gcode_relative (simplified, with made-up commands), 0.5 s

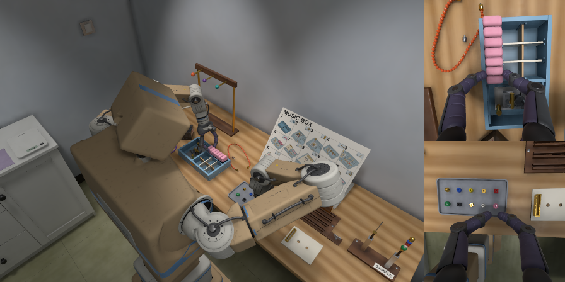R 370 -201 112, 31 7 -95, -2 -100 -8, 10, tips 0 -13 146, 0 13 147. L 481 230 71, -3 -34 -94, -100 5 1, 27, tips 0 23 145, 0 -21 146. Base. Camera -198 -522 1069, 49 54 -69, 71 -70 -4

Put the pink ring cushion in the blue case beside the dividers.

T1 G91 G1 X0.1 Y-0.3 Z-0.1
T2 G91 G1 X1.2 Y-1.8 Z-10.1 A0.6 B-0.1 C0.2 S12.5
